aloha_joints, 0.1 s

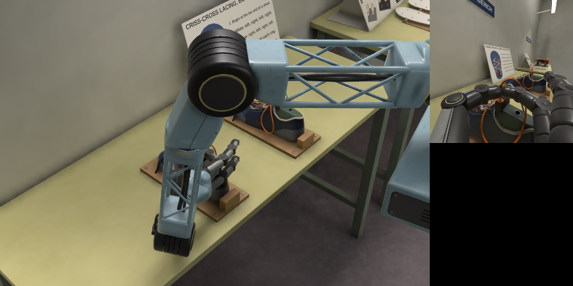R joints -35 80 -5 92 -78 92 -98, 681 50 156, 36 -93 9, -93 -36 -1, 0, tips 0 -12 158, 30 95 176, 0 8 161, -30 95 176. Torso joints 694. Base. Camera 60 969 1087, 41 -66 -63, -86 -52 -2
[-0.603, 1.390, -0.085, 1.614, -1.354, 1.606, -1.717, 0.00, 0.000, -0.012, 0.158, 0.030, 0.095, 0.176, 0.000, 0.008, 0.161, -0.030, 0.095, 0.176, 0.694, 0.000, 0.000, 0.000]

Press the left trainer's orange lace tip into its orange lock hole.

[-0.603, 1.403, -0.085, 1.602, -1.353, 1.605, -1.716, 0.00, 0.000, 0.005, 0.147, 0.030, 0.095, 0.176, 0.000, -0.018, 0.141, -0.030, 0.096, 0.176, 0.693, 0.000, 0.000, 0.000]
